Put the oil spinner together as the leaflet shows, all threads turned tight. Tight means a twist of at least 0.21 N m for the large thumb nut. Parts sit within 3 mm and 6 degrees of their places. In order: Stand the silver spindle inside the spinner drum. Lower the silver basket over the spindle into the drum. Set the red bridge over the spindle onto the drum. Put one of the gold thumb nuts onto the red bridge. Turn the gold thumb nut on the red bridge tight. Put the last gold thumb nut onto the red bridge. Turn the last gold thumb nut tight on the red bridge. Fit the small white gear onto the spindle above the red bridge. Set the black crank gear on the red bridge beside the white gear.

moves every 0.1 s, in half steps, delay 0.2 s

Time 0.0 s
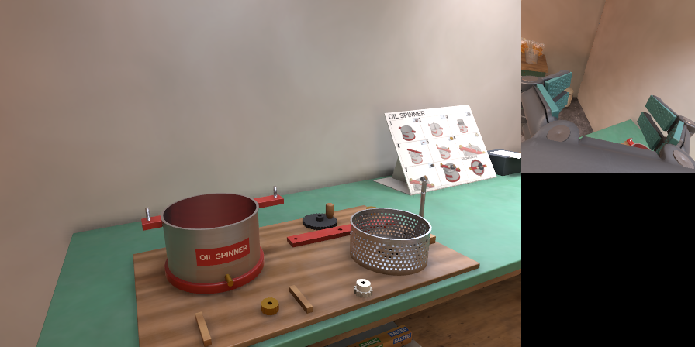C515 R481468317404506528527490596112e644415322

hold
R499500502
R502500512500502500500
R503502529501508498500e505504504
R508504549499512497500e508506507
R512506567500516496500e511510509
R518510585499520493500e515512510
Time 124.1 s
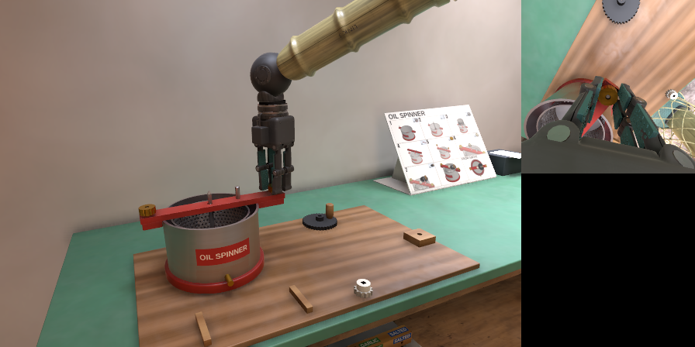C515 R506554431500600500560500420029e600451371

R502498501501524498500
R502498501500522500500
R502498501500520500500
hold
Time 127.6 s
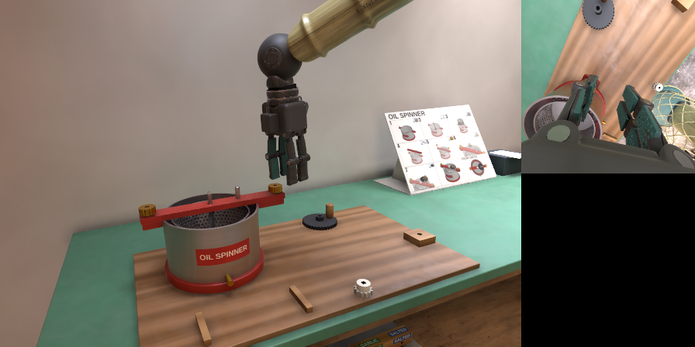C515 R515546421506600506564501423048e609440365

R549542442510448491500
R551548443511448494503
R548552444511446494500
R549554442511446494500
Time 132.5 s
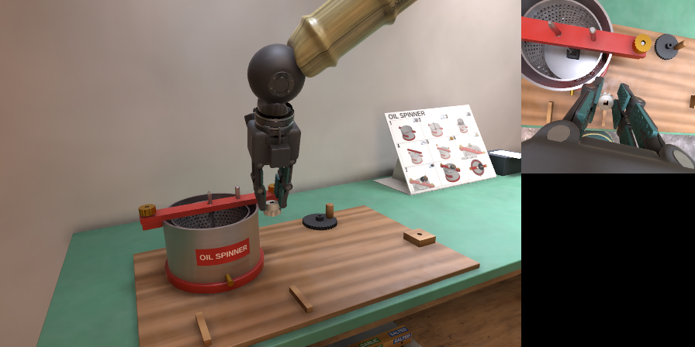C515 R497548404494594534598499519026e602434360

R413478528
R420484526
R438490520
R460494514
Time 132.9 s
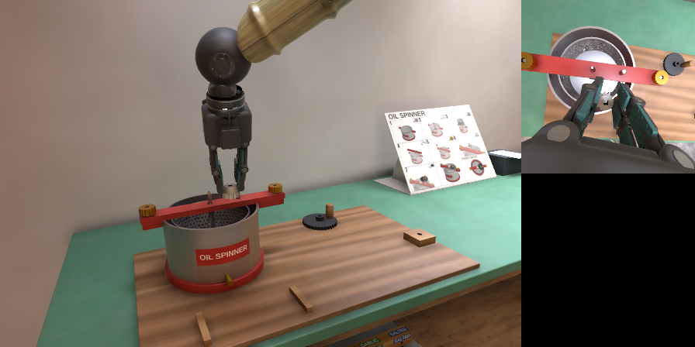C515 R478543410494594534598499519026e587438361

R478494506501500503500
R490498503
hold
hold
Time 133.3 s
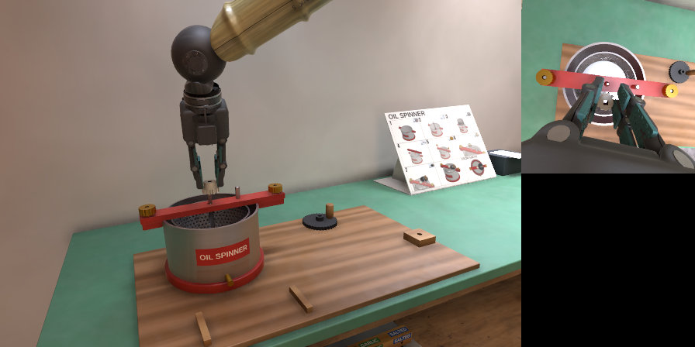C515 R472542412493594534598500519026e582440361

R500498500
hold
hold
hold
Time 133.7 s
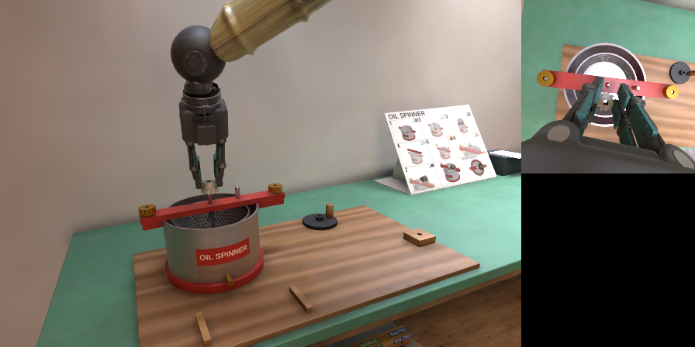C515 R472542412493594534598500519026e582440361

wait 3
R496502511500502500500
R495506524
R492508529500502500500
R493504527500504500500
R496502516
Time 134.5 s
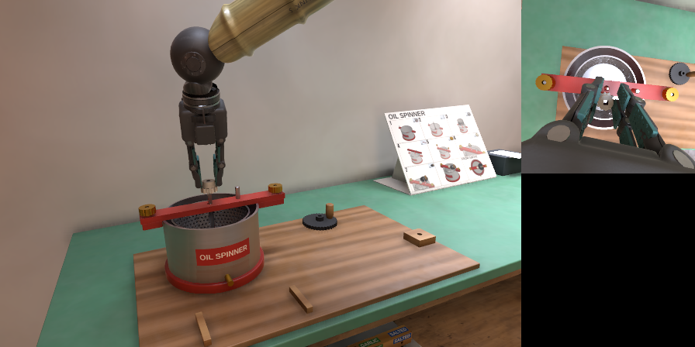C515 R471543417494594534598500518026e580443362

R497500507
R499500504
hold
hold
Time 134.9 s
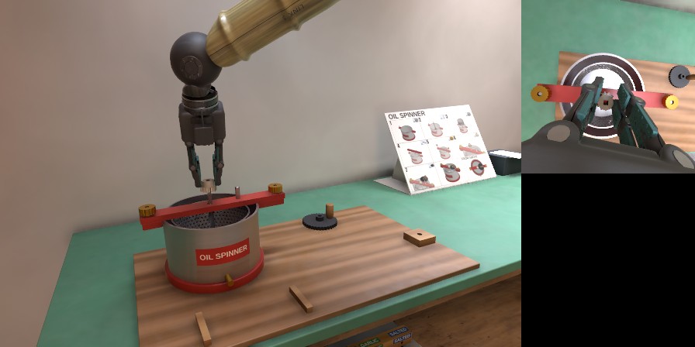C515 R470543419494594534599500517026e579444363

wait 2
R501500498
R501504498
R500506500
R500510500
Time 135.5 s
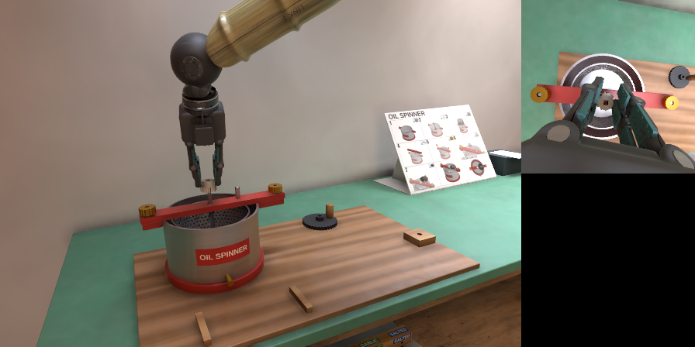C515 R470544419494594534599500517026e579444363

R500510500
R499510497
R499510497
R500510500
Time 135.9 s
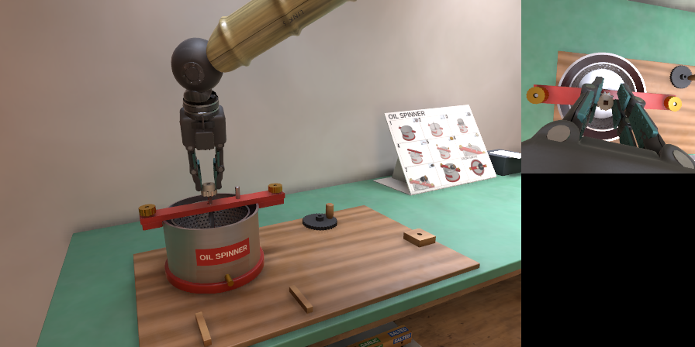C515 R470546419494594534599500517026e578445364

R500510500
R500510500
R501510498
R499510497
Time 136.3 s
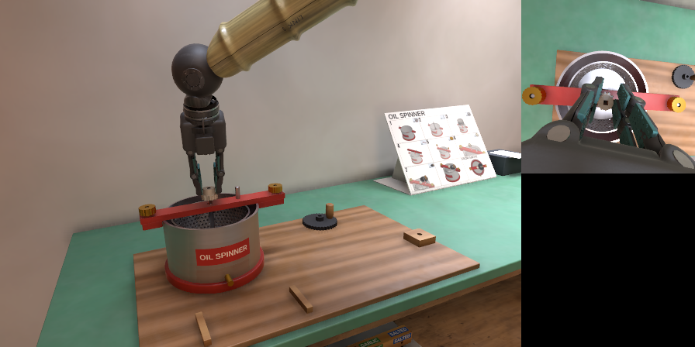C515 R470548419494594534599500517026e578446364

R498510499
R500512500
R501510498
R500500500
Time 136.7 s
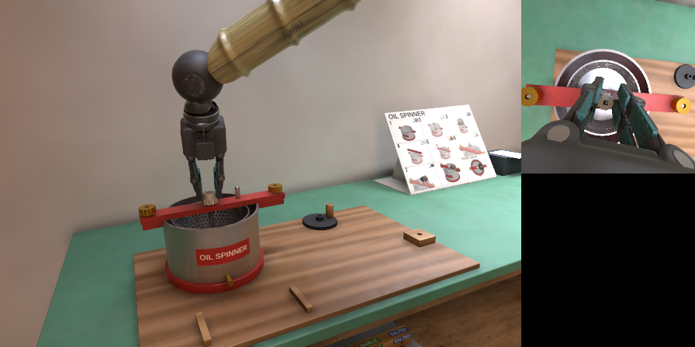C515 R470551419494594534599500517026e577447364

hold
R500500500
hold
hold
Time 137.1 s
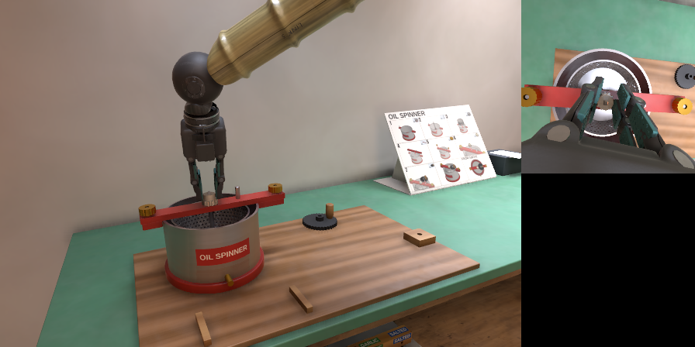C515 R470551419494594534599500517026e577447364

hold
R500500500500500500516
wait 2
R501498498
hold
